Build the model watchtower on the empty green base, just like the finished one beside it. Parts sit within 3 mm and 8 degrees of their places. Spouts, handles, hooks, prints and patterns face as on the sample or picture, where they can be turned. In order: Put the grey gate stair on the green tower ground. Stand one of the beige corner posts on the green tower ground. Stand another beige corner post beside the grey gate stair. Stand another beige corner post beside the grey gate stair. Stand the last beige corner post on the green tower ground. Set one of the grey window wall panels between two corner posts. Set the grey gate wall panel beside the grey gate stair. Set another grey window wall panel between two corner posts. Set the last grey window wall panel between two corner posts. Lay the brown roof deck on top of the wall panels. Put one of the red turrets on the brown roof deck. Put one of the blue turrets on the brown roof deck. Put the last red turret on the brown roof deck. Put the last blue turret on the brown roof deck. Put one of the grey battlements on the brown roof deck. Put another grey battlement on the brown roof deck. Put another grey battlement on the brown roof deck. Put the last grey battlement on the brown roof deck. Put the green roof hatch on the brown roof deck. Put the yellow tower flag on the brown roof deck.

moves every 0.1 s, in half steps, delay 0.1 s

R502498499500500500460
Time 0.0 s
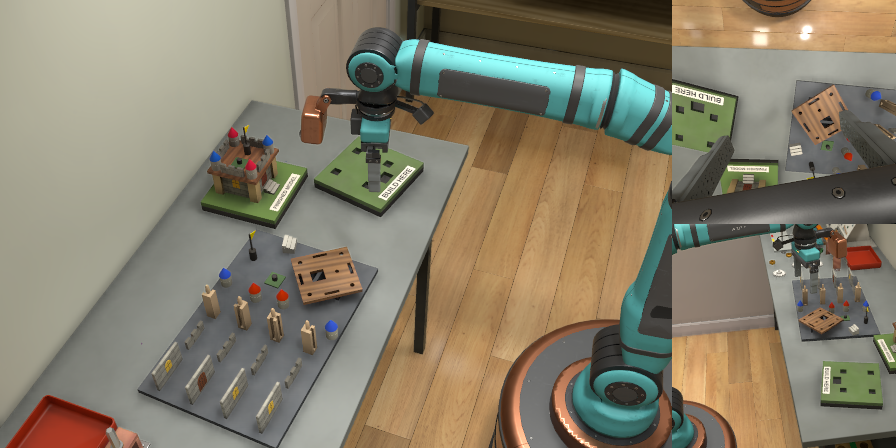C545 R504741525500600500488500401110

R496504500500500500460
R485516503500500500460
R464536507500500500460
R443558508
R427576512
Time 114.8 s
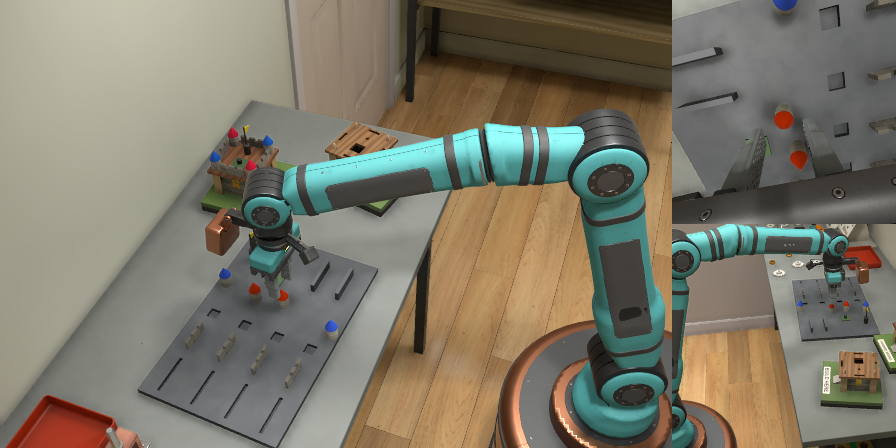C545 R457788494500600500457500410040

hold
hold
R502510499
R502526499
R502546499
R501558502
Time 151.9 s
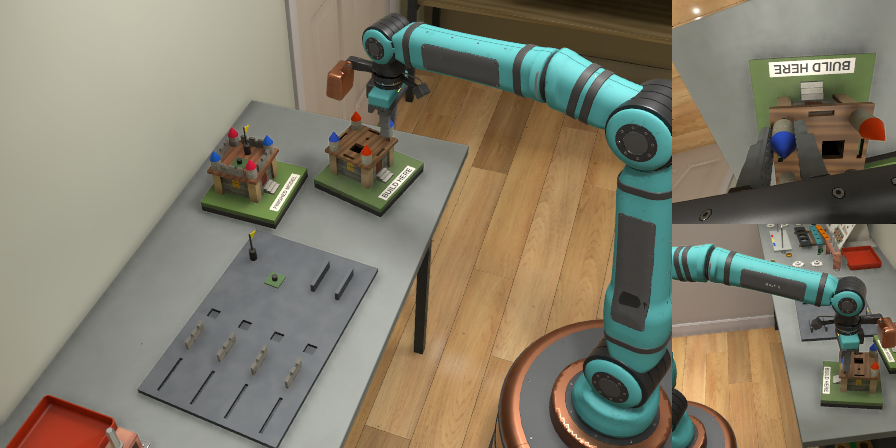C545 R512775593500600500457500410023

R502532499
R502526499
hold
hold
hold
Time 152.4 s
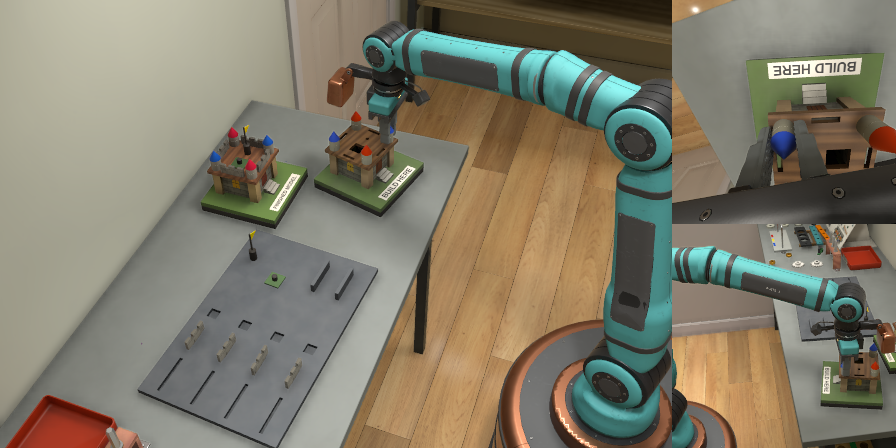C545 R512779593500600500457500410023

R502502499
R502498499500500500511
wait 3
R502492496
R501482497
R501466497
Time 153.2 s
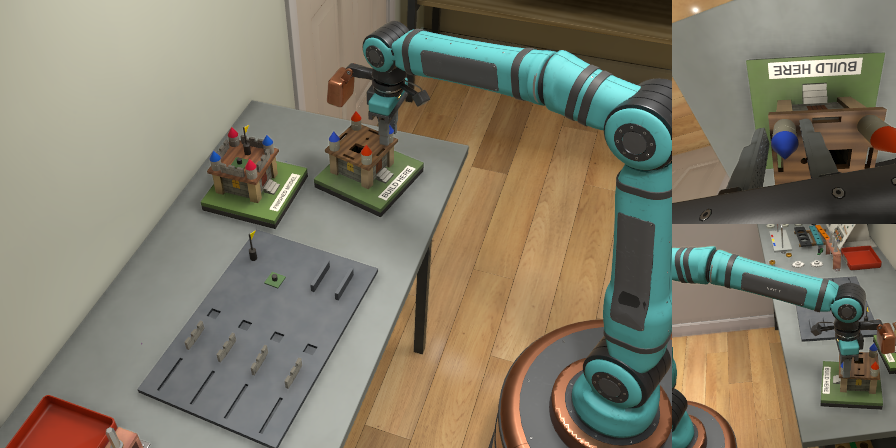C545 R512779593500600500457500410034

R501442497
R500422493
R488412470500496500500
R474418441500490500500
R457446408500478500500
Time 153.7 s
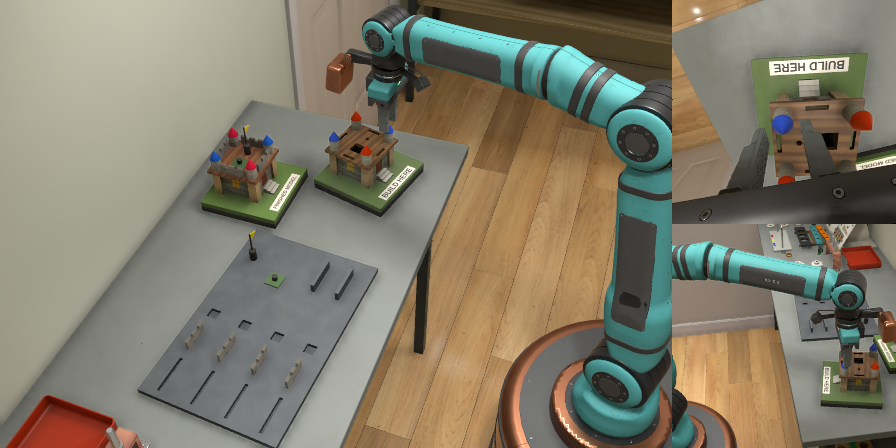C545 R511766591500600500458500409034

R448476386500468500488
R443504375500458500500
R439518373500454500500
R439526373498454501500
R440528374498454501500
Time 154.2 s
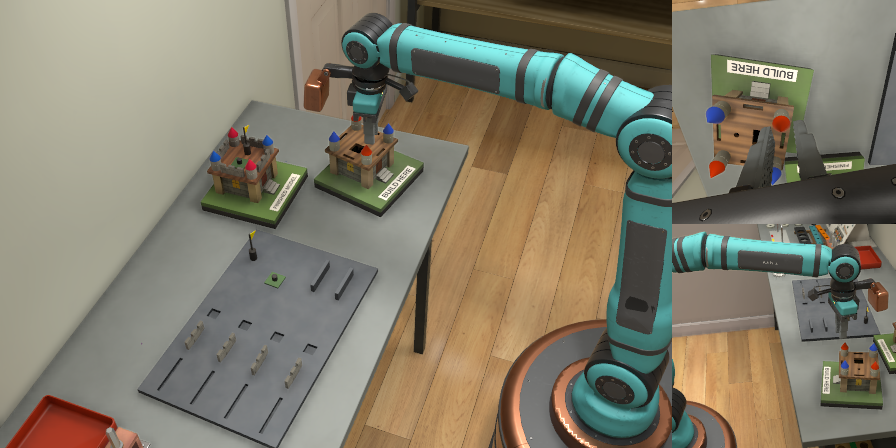C545 R501763570500600501479501402022

R442528373498454501500
R442528373498454501500
R441528372498454501500
R439530373498454501500
R439530373498454501500
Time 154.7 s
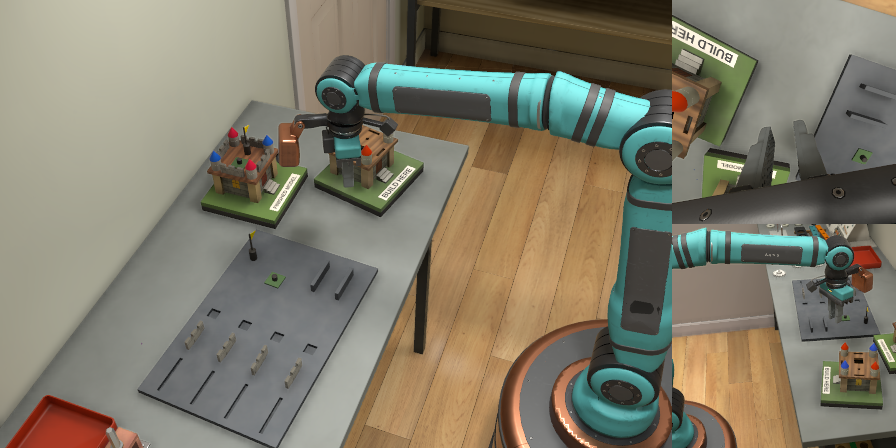C545 R487770542500600500516500401022

R439528373498454501500
R440528374498454501500
R440528374498454501500
R440530374498454501500
R439530373498452501500
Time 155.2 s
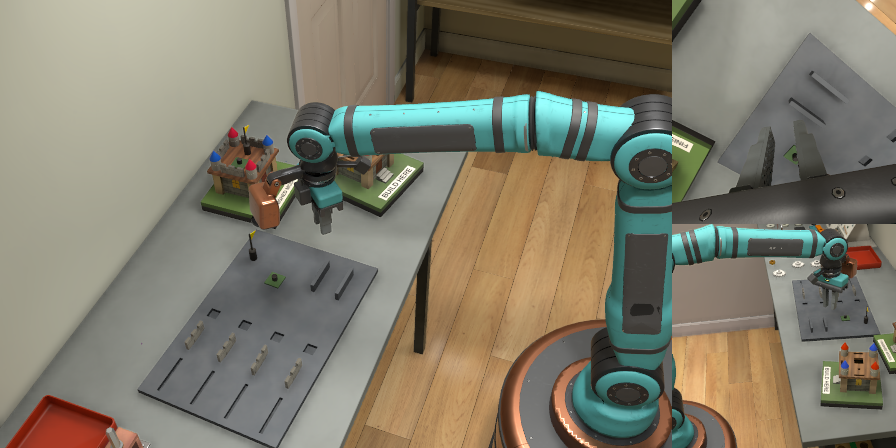C545 R476775518500600500544500410022

R439530373498452501500
R440528374498454501500
R440528374498454501500
R438530375498454501500
R438530375498454501500
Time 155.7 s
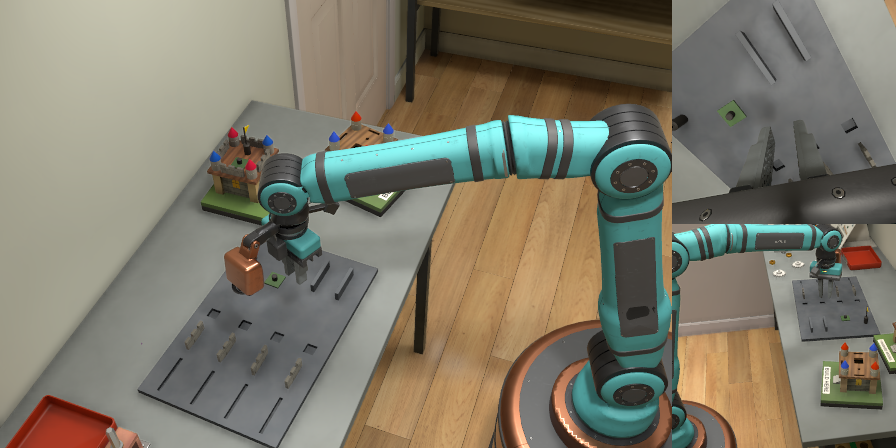C545 R463782492500600500571500430022

R440532377500454500500
R443532382500458500500
R449536392498466501500
R462538420498478501500
R476536449
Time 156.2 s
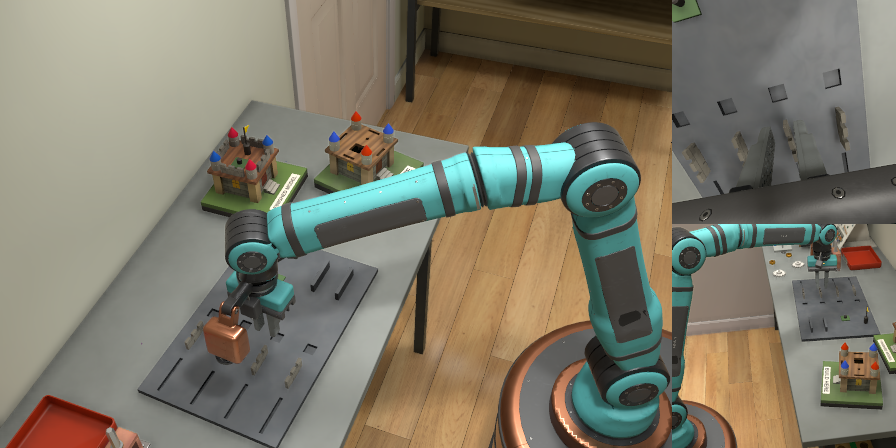C545 R450789465500600500591500457022

R489524476
hold
hold
hold
hold
hold
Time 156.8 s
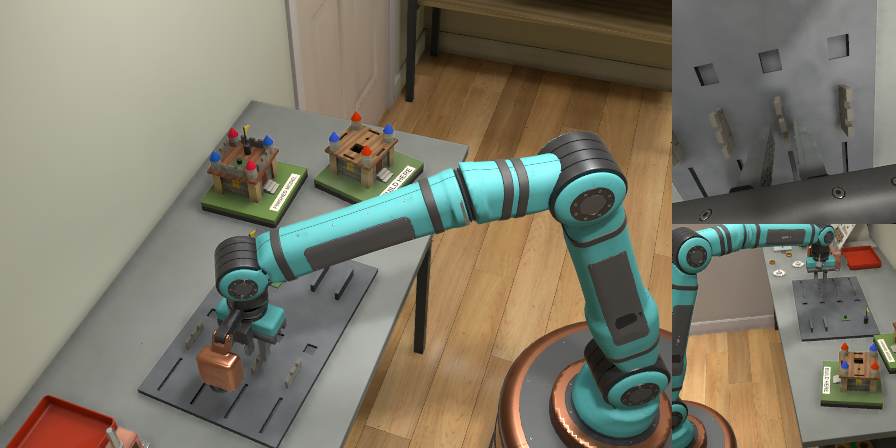C545 R447794460500600500592500460022

R502498503
R502498506
hold
hold
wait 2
R503512501
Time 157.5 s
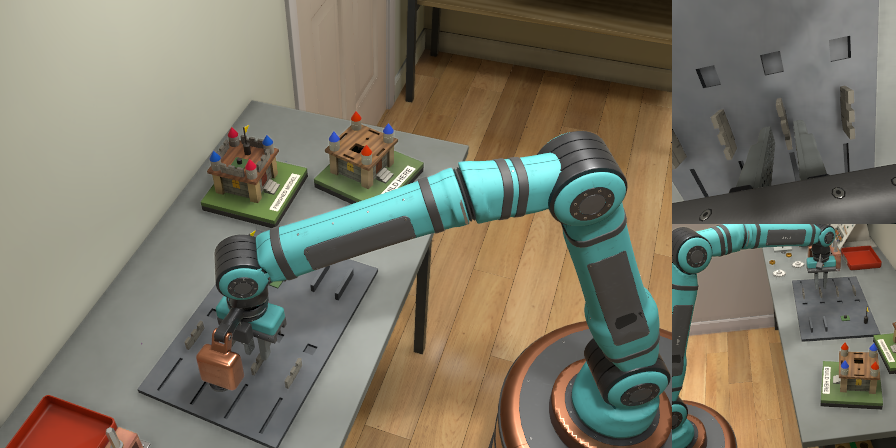C545 R447794460500600500592500460022

R502526499
R502536499
R502536499
R503522501
hold
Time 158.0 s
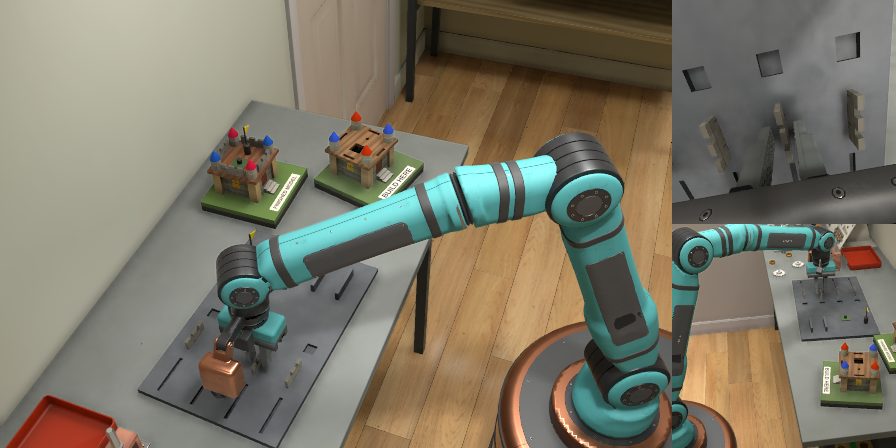C545 R447800460500600500592500460022

hold
R502498503500500500479
hold
hold
R503498501
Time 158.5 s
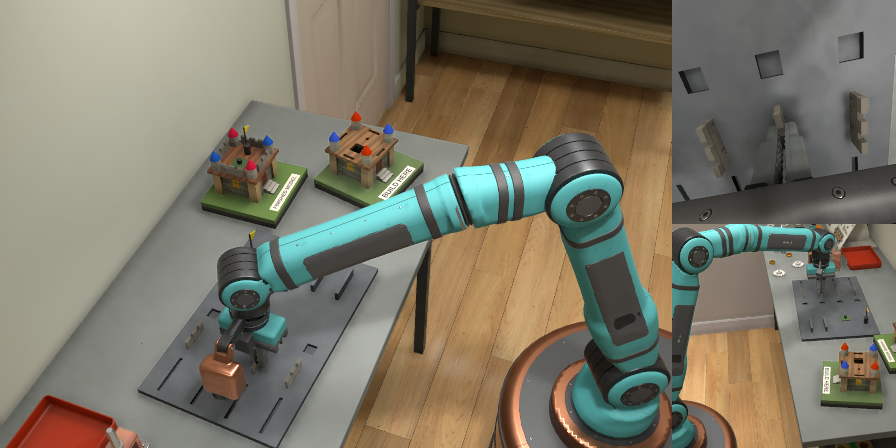C545 R447801460500600500592500460005

R503496501
R503484501
R502468503
R508446516
R517432534
R533428566500502500500
R548432593500504500500
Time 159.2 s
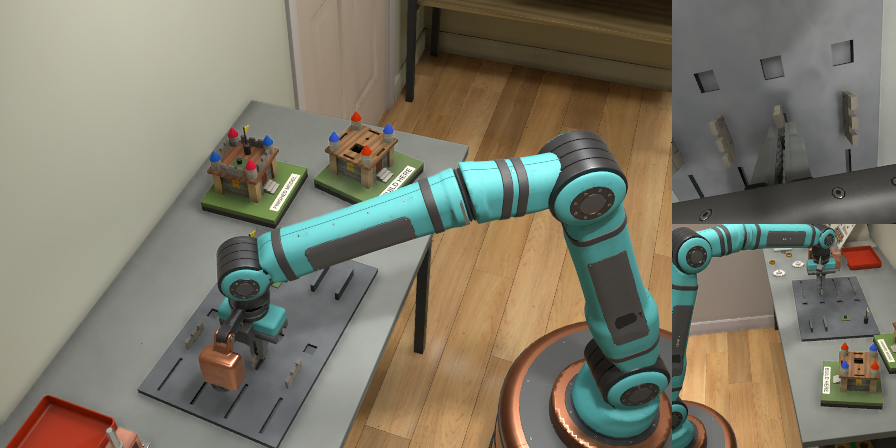C545 R449792463500600500592500460005

R558438612
R561444620500506500500
R562444622500506500500
R563446623500506500500
R562446622502506499500
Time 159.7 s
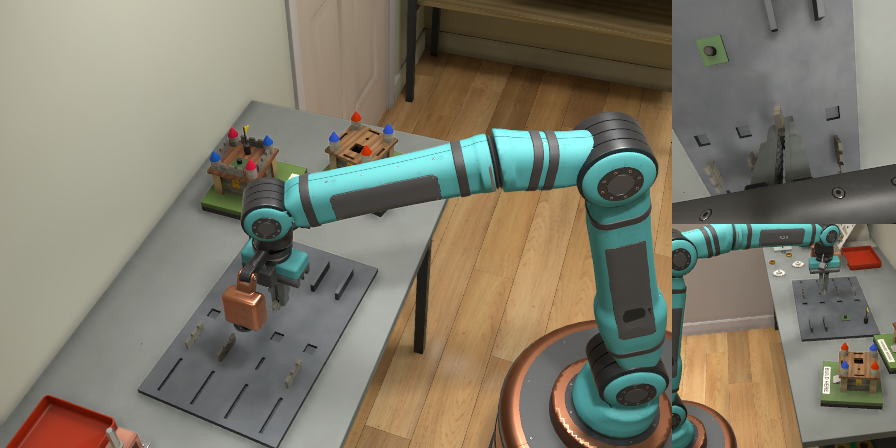C545 R460780486500600499590500457005

R562444622502506499500
R560446623502506499500
R560444623502506499500
R562446622502506499500
R562444622502506499500
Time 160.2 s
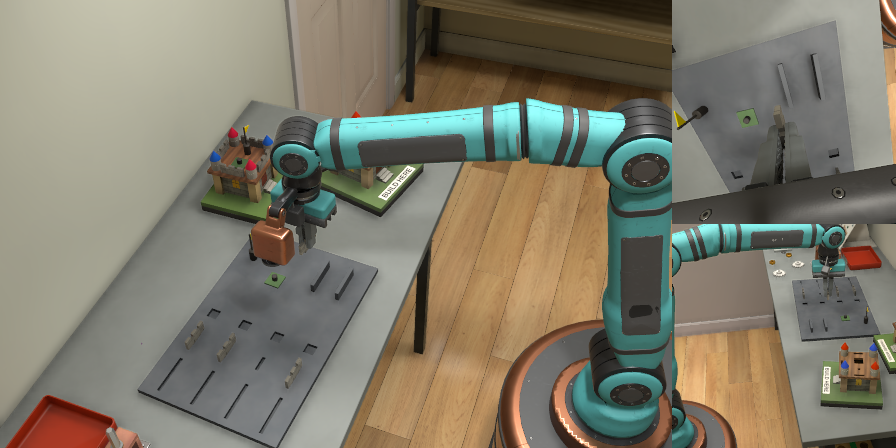C545 R473769512500600499588500453005

R562446622502506499500
R562444622500506500500
R561444620501506502500
R561446620503506501500
R561446620502506499500
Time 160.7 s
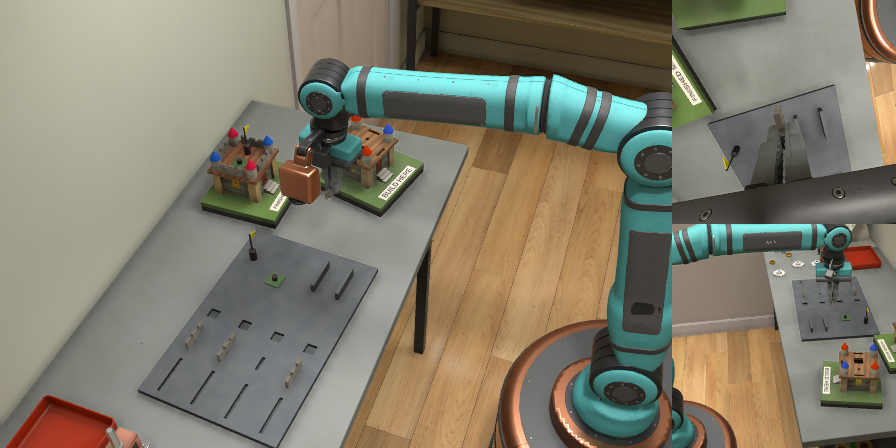C545 R485758537499600499586500449005

R562446622502506499500
R562448622502506499500
R563454623502506499500
R563476623502506499500
R561506620502506499500
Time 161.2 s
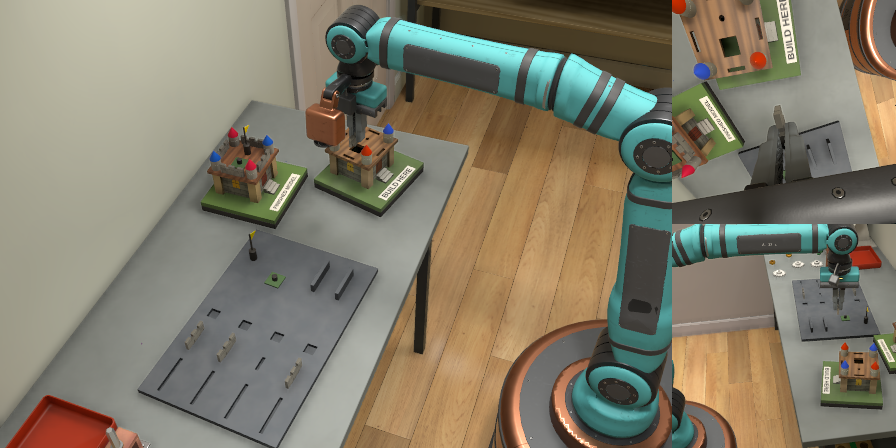C545 R498748563500600499584500446005

R553550604502506499500
R543586584
R529612555502504499500
R517618534
R509600513
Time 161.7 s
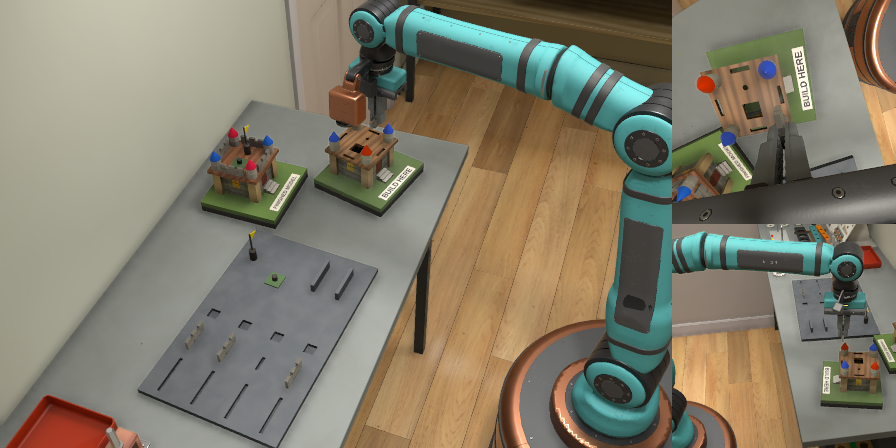C545 R507762582500600499582499443005

R505574504
R503540498
R503518498
hold
hold
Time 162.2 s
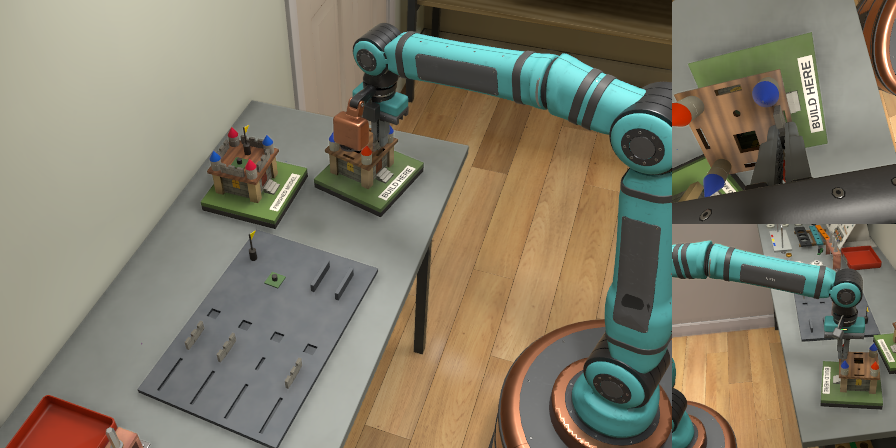C545 R508775583500600500582499442005

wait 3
R501496497
R501496494
hold
R501496494
hold
hold
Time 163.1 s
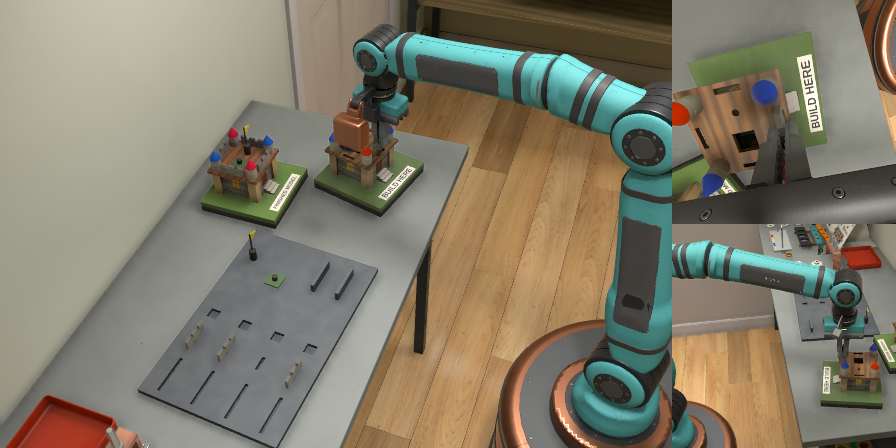C545 R508775583500600500582500442005

hold
R502506499
R502514499
R502520499
R502518499
R502520499
R502520499
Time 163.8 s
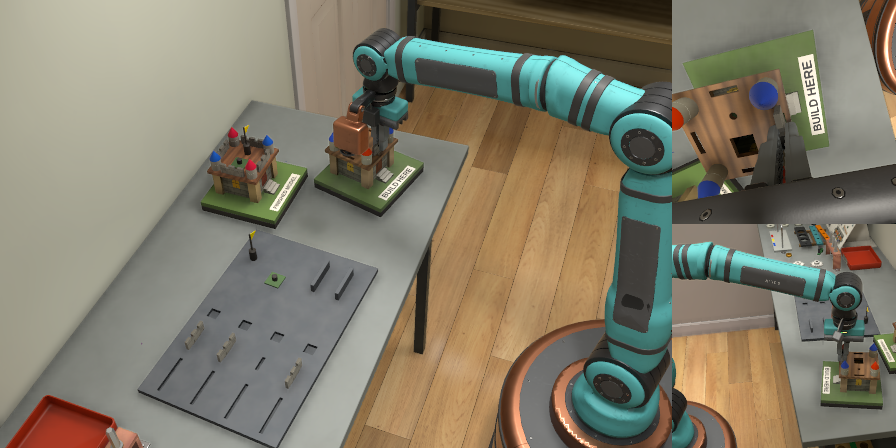C545 R508778583500600499582499442005

R502516499
hold
hold
R502502499
R502498499500500500511
hold
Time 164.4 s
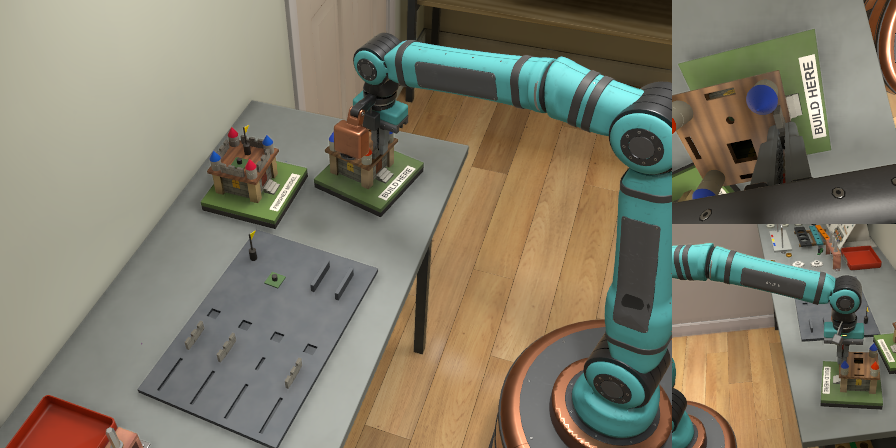C545 R508780583500600500582500442005

hold
hold
R502492496
R502482496
R501468497
R500444493
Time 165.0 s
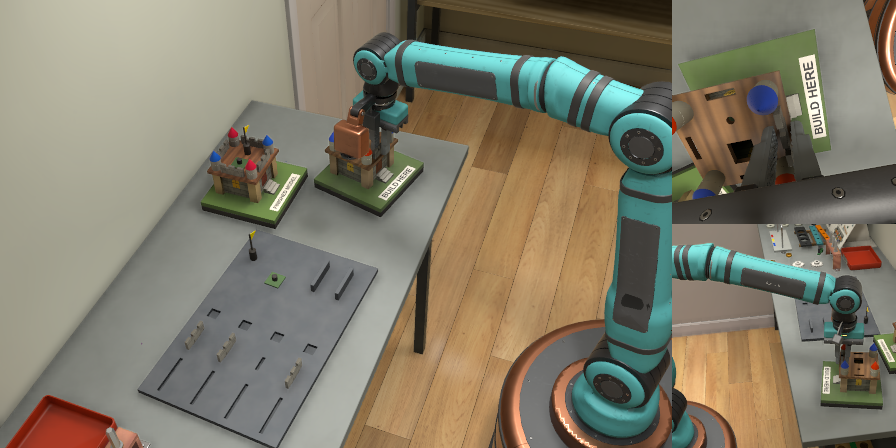C545 R508779583500600499582500442016

R497428485
R487422454
R474432419500498500500
R463456388500496500500
R459480374500496500506
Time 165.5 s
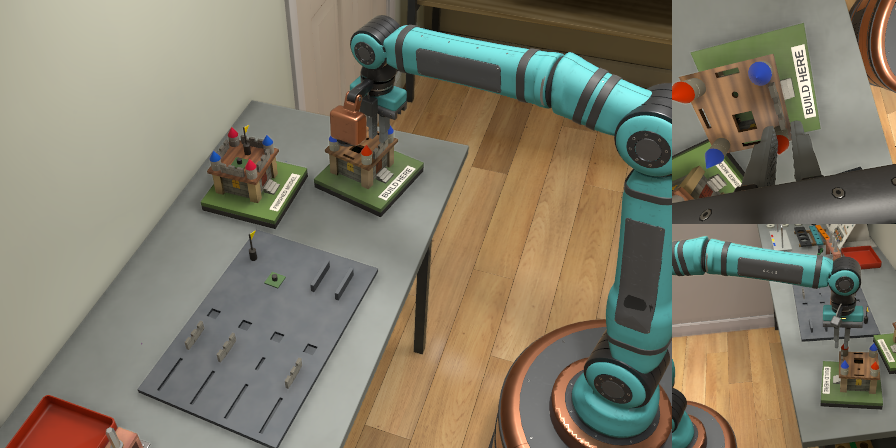C545 R505765575500600500582500443016

R457502368500494500500
R456514366
R456524366498494501500
R457528368498494501500
R457530368498494501500
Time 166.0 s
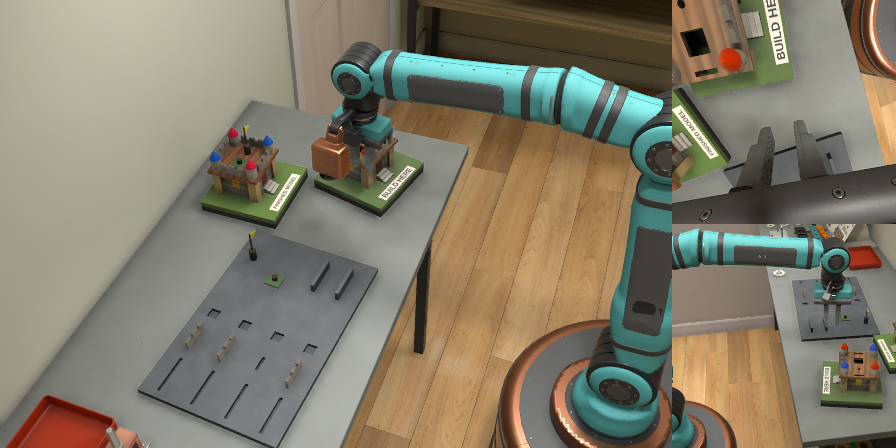C545 R496767548500600500584500446022

R457530368498494501500
R457530368
R457528368498494501500
R457530368
R457530368498494501500
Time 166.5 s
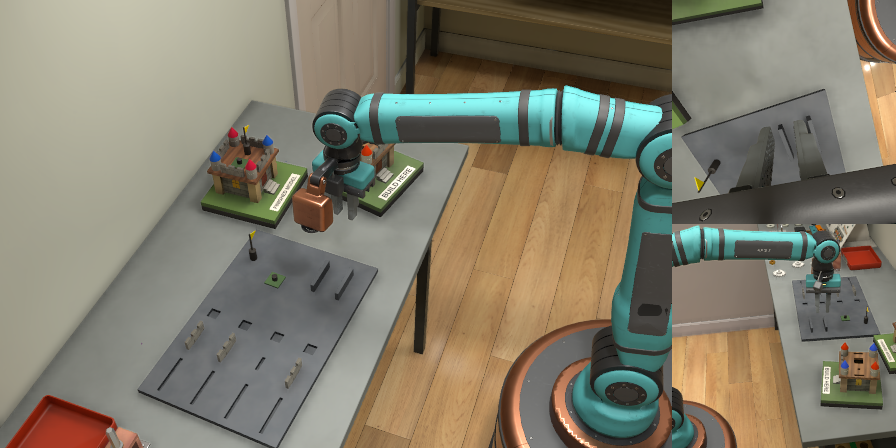C545 R487773521500600500586500449022

R456530369498494501500
R456530369498494501500
R456530369498494501500
R457530368
R457530368498494501500
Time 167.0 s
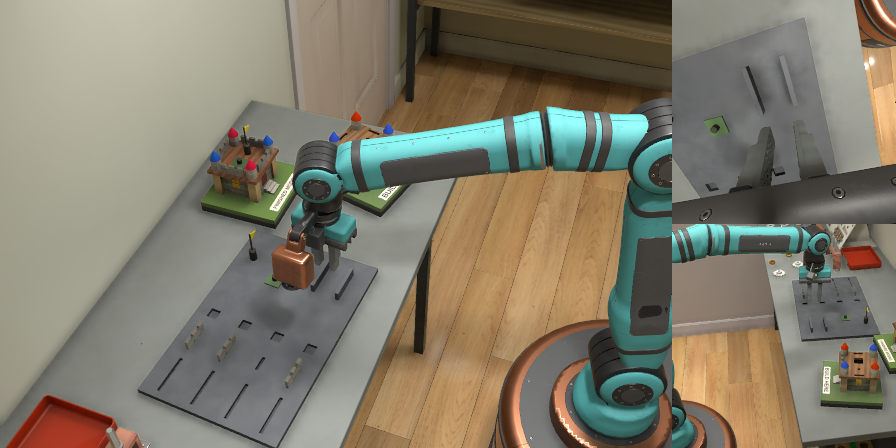C545 R477780494500600500588500453022

R459532370
R457532371500494500500
R457532371500494500500
R458534377
R463536388498496501500
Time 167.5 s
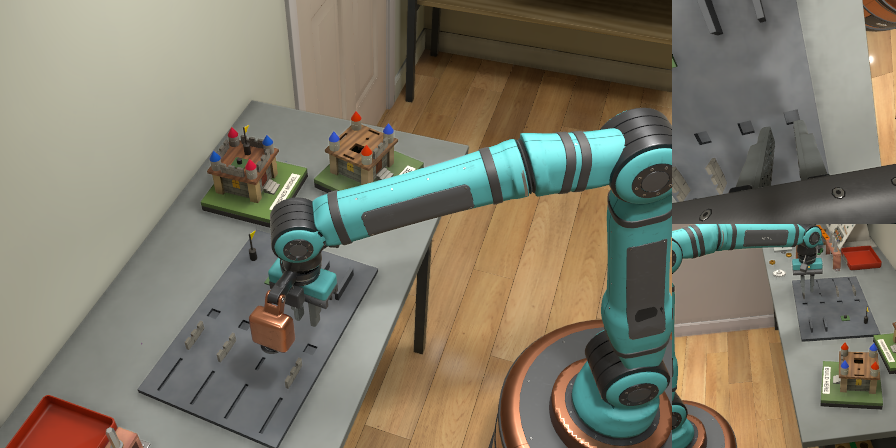C545 R469786469500600501590500456022

R473538418
R482536447
R492524477
R499512491
hold
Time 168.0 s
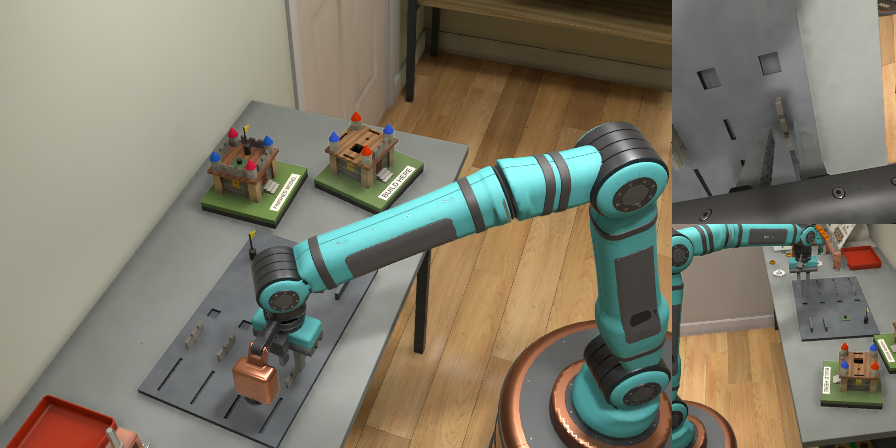C545 R463794452500600500590500457022

hold
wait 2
R502498503
R502498506
hold
hold
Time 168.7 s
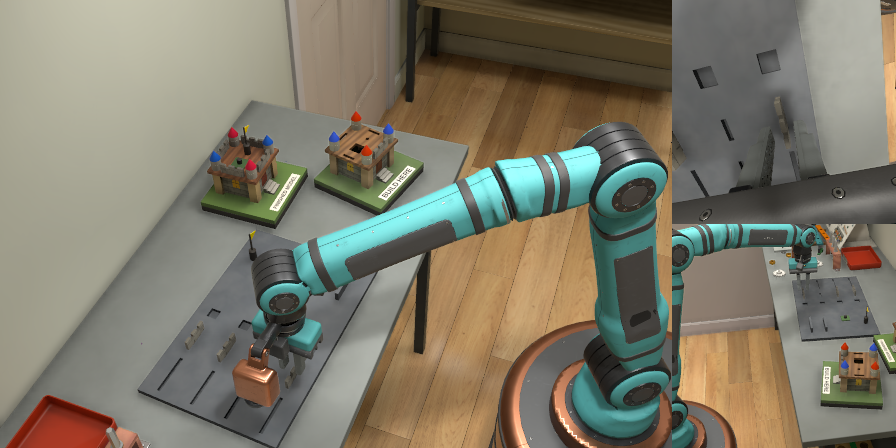C545 R463794453500600500590500457022

hold
R503512501
R503526501
R503536501
R501536502
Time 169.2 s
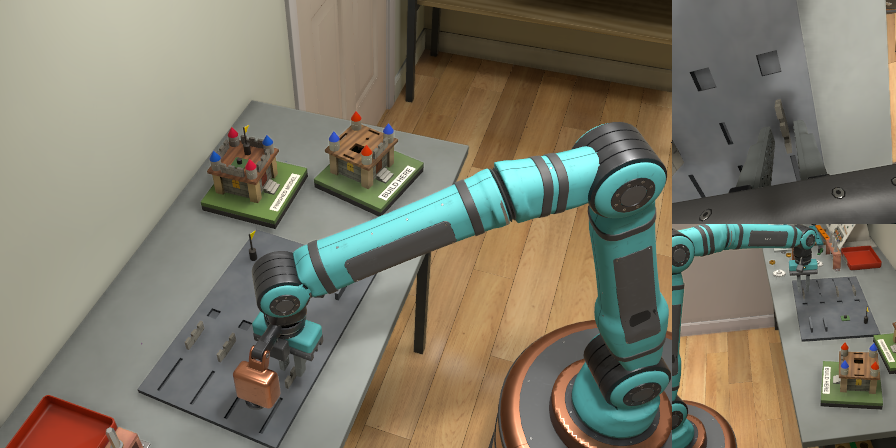C545 R463798453500600500590500457022

R501522502
R501510502
hold
R504498502500500500478
hold
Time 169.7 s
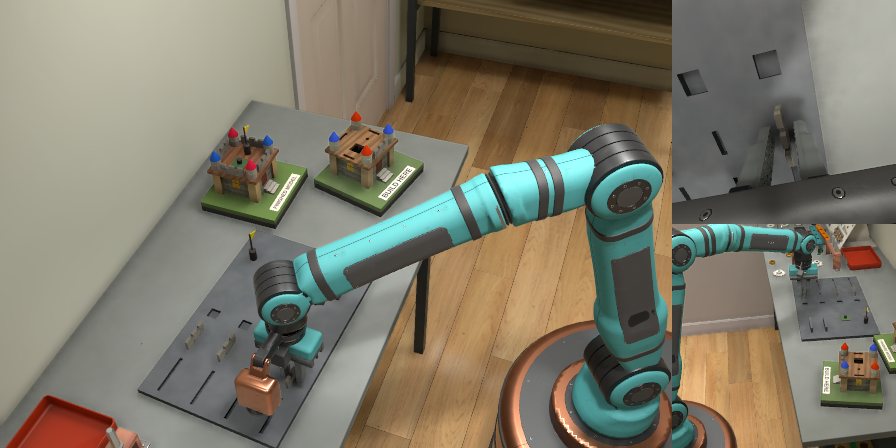C545 R463801453500600500590500457021

hold
hold
R503494501
R503484501
R502468503
R504450514
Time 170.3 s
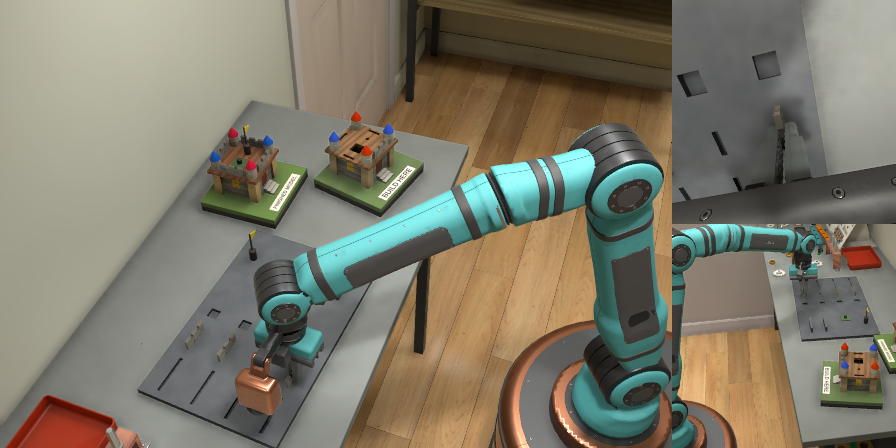C545 R463800453500600500590500457005

R509436532500504500500
R520434564500516500500
R529438596500528500500
R536444618500536500500
R537448626500540500500
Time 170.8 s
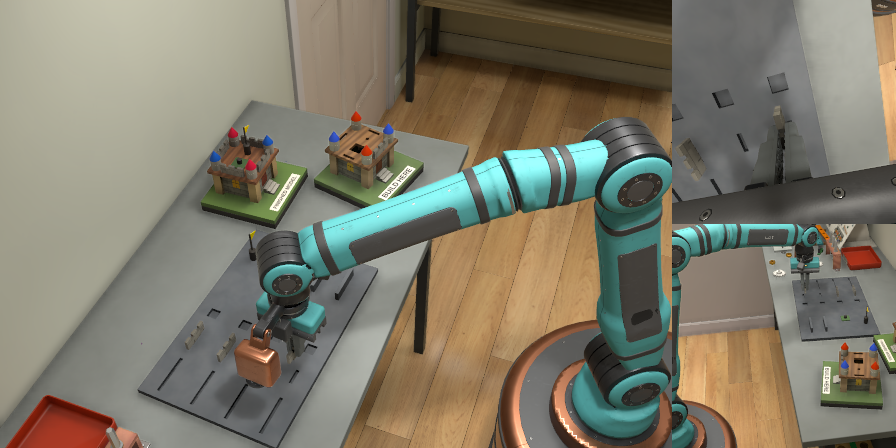C545 R466788464500600500586500449005

R538452628500542500500
R538452628500542500500
R538452628502542499500
R538452628503542501500
R538452628503542501500
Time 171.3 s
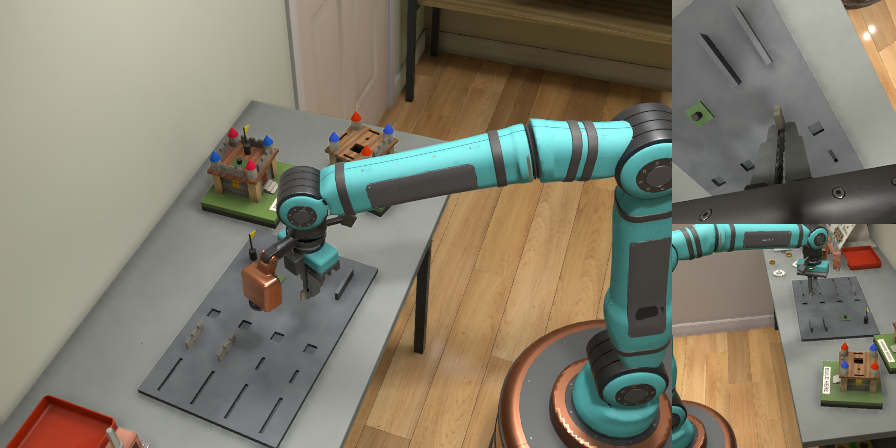C545 R473779487500600499569499428005

R539452630503542501500
R539452630502542499500
R538452628502542499500
R538452628502542499500
R538450628501542502500
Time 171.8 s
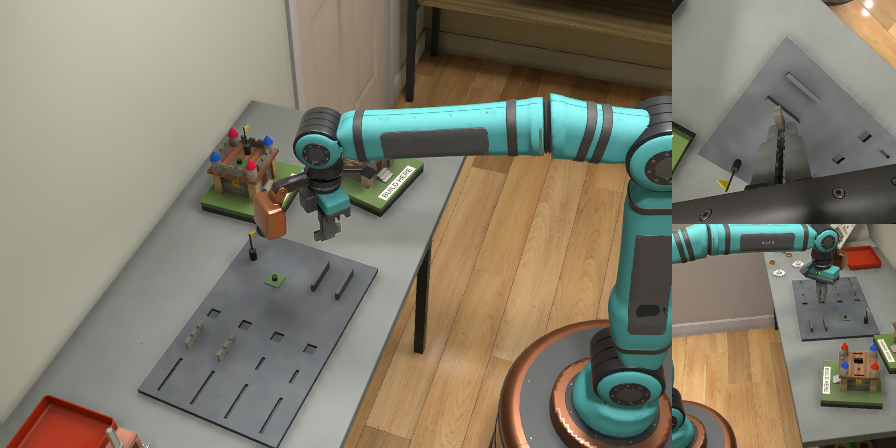C545 R481769517500600499541499409005

R538452628501542502500
R538452628502542499500
R538452628502544499500
R538452628502544499500
R538452628502544499500
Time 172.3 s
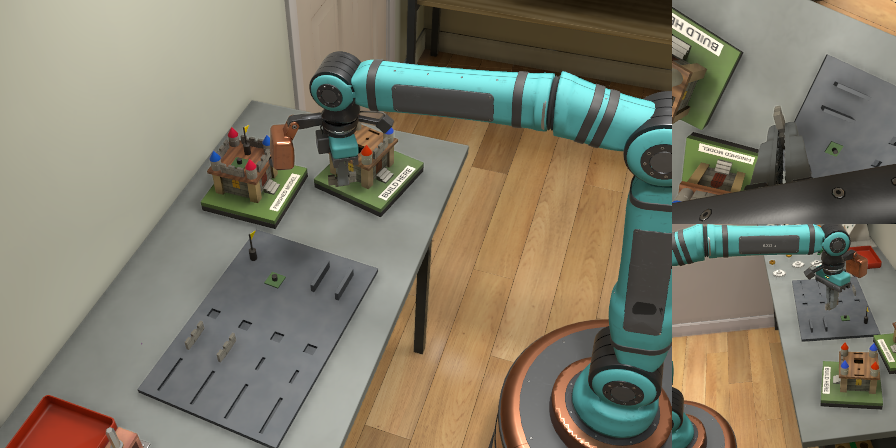C545 R489759543500600499511499401005

R539452627502542499500
R537452626502542499500
R537454626502542499500
R538458628502542499500
R539468630502542499500
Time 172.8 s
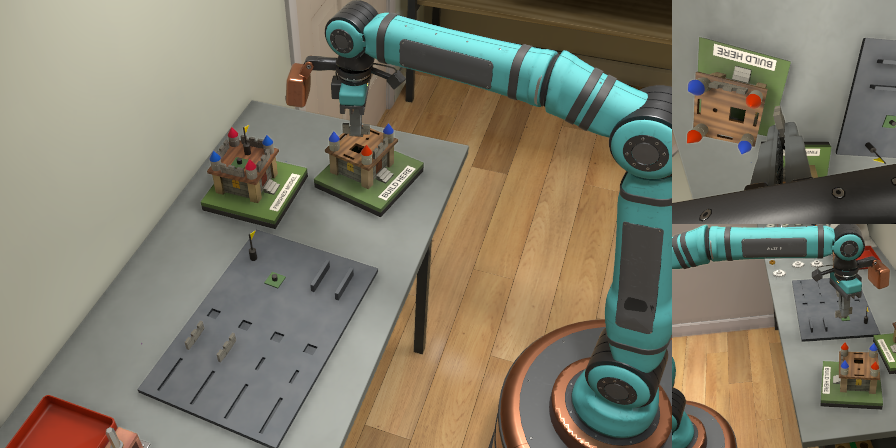C545 R496750570500600499480499402005

R538492628502542499500
R536522622502542499500
R530562602502542499500
R525592579503538501500
R515612550503528501500
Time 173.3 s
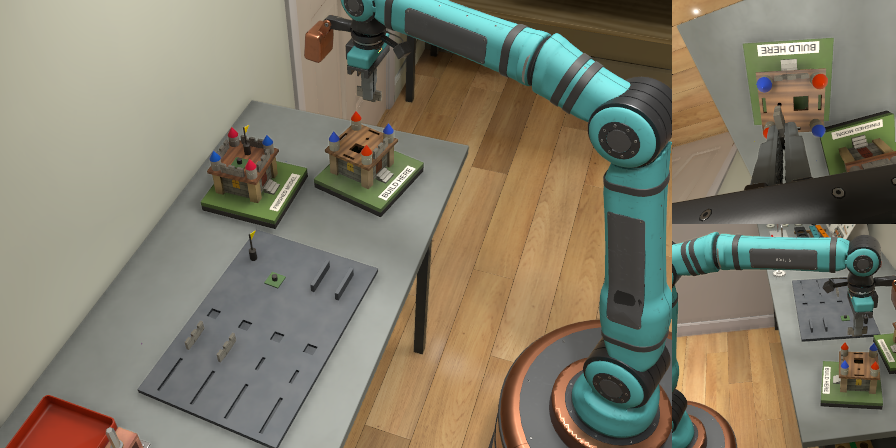C545 R503753595500600499451499413005

R510614530503518501500
R503596512
R503570505
R502538499
R503516498
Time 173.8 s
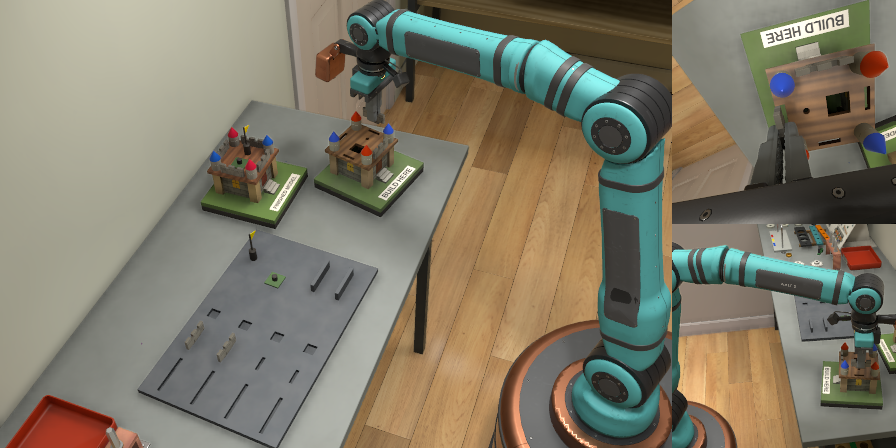C545 R505773601500600500442500418005

hold
hold
hold
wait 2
R500496496
R501496494
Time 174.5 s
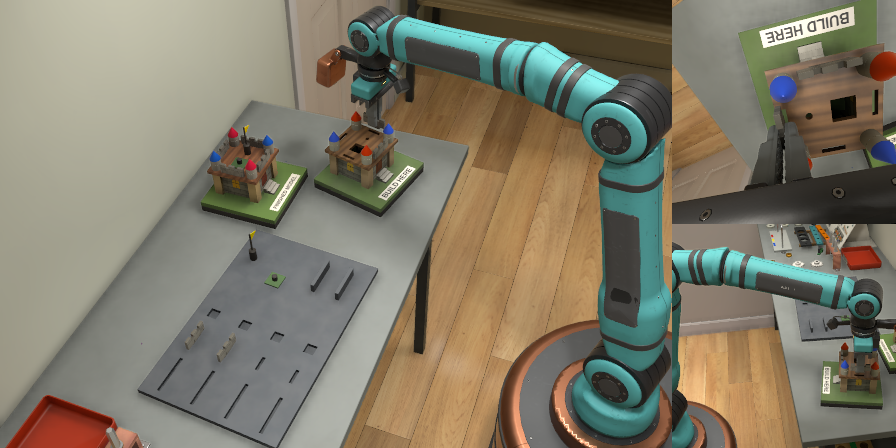C545 R505775601500600500442500418005

hold
R502496496
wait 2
R501506497
R501514497
R501520497
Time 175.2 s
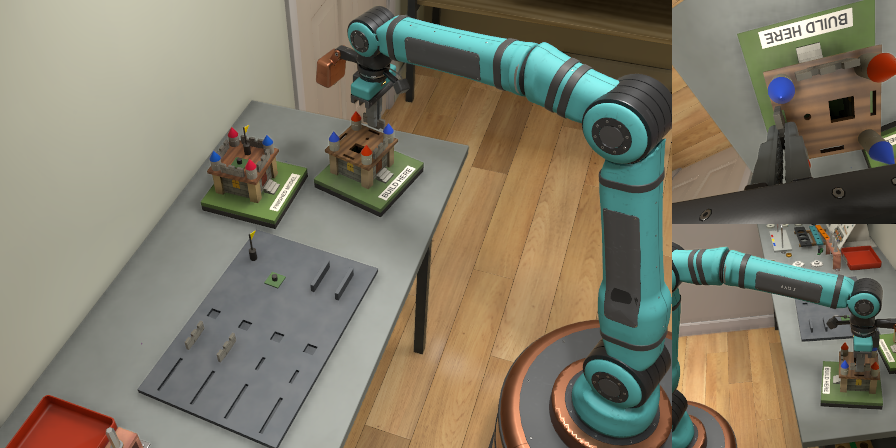C545 R505775600500600500442500418005

R501518497
R502520499
R502520499
R502516499
hold
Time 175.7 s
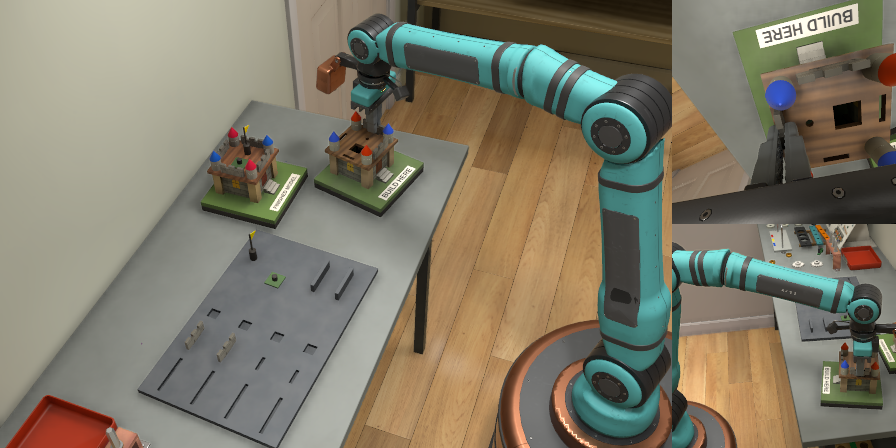C545 R505780600500600500442500418005

hold
R501500497
R501498497500500500511
hold
hold
hold
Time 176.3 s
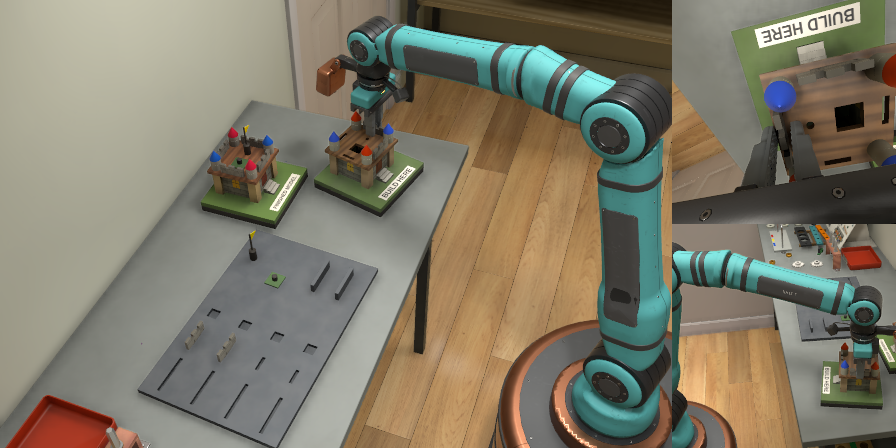C545 R504780600500600500442500418016

R503492498
R502482499
R501466497
R498442494
R493424485
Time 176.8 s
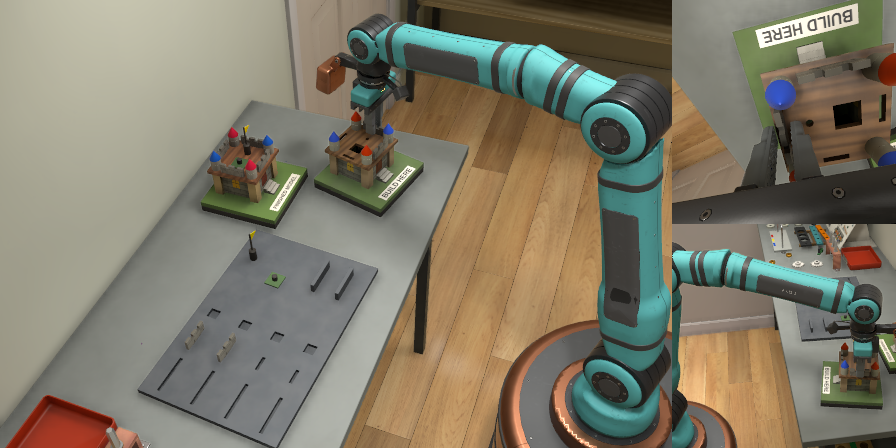C545 R504777600500600500442500418016

R473420458500492500500
R451430427500482500500
R430454400500468500500
R423478388500460500506
R422500384500454500500
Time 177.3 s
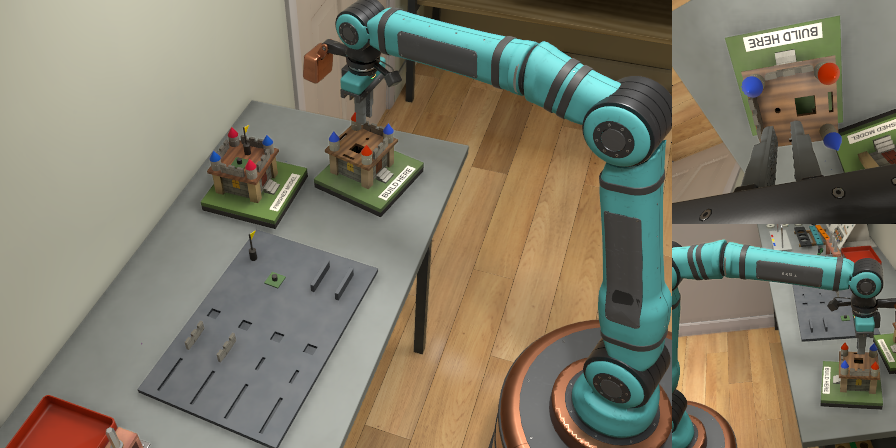C545 R496764588500600501452500412016

R421514382498452501500
R419522383498450501500
R419524383498450501500
R419526383498450501500
R419526383498452501500
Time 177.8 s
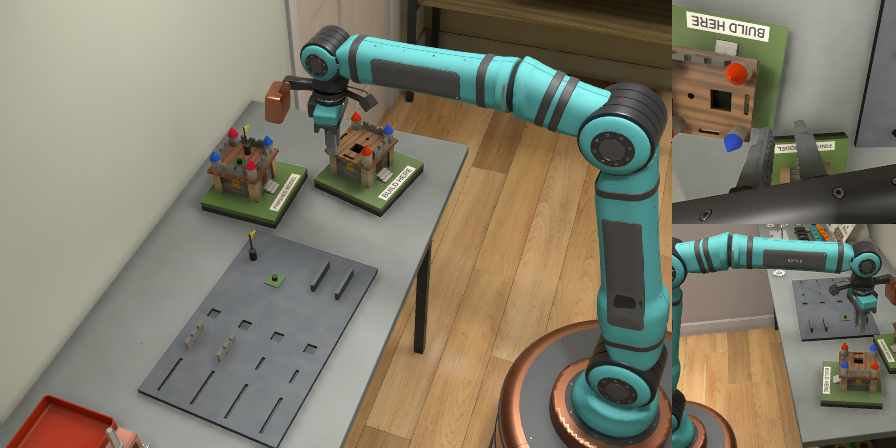C545 R479767565500600500485500401022

R419528383498452501500
R419528383500452500500
R419528383500450500500
R419526383500450500500
R419526383498450501500
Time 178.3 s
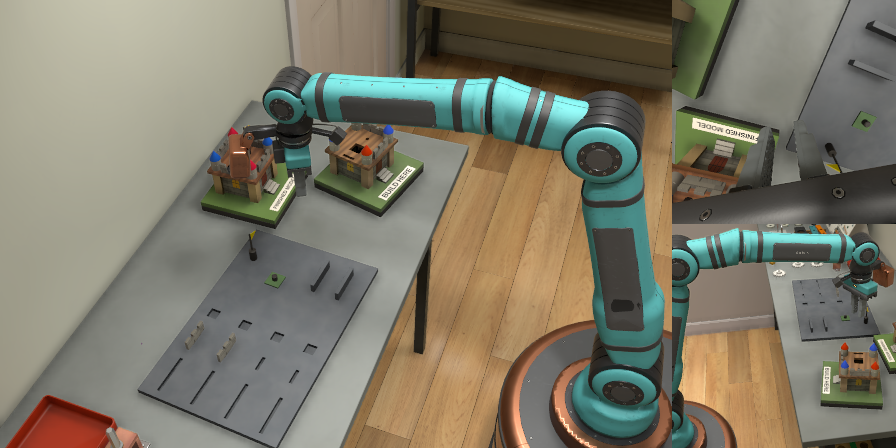C545 R462773541500600501521500402022

R419526383498452501500
R418528384498452501500
R419526383498452501500
R421528385498452501500
R421526385498452501500
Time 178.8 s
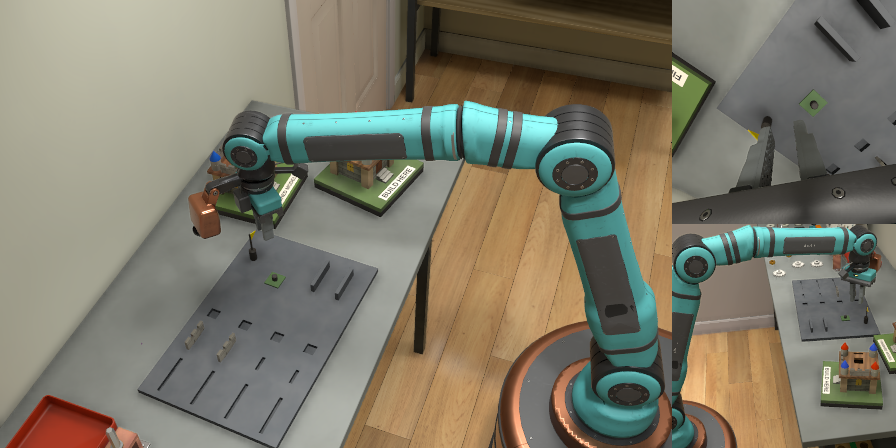C545 R445779516500600500553500415022

R421526385498452501500
R419526386498450501500
R419526386498450501500
R422528386500452500500
R425530391500458500500
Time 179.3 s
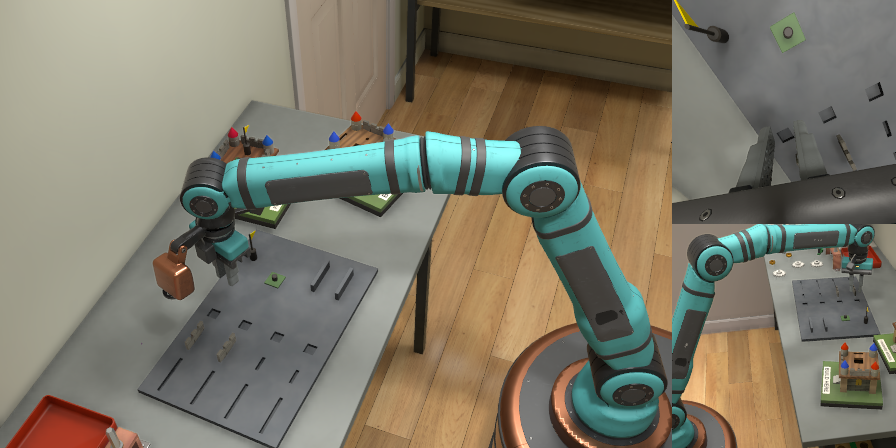C545 R428785492500600500580500440022

R430534400500464500500
R448536427498476501500
R467536452
R486524478
hold
